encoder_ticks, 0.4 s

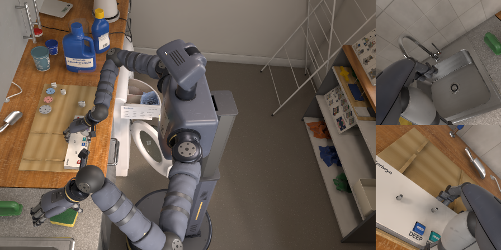R joints 64 46 -93 121 25 -82 91, 478 -162 40, 0 -4 -100, 99 -14 1, 81, tips 15 -1 125, 24 94 125, 7 95 126, -10 42 56, -22 42 51. L joints 81 72 -42 108 79 -98 29, 489 388 402, 0 0 -100, -100 0 0, 96, tips 15 12 123, 21 -106 124, 4 -106 125, -13 -107 122, -28 -104 102. Torso joints 826. Base. Camera 323 920 1431, -21 -62 -76, -98 17 13
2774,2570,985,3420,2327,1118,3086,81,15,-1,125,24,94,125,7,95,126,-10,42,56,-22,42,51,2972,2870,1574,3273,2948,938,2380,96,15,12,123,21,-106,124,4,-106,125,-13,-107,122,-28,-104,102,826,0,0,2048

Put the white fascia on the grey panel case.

2773,2569,985,3420,2327,1119,3086,87,15,-5,125,24,98,125,7,99,126,-10,42,57,-21,41,51,2972,2870,1574,3273,2948,938,2380,96,15,12,123,21,-106,124,4,-106,125,-13,-107,122,-28,-104,102,826,0,0,2048
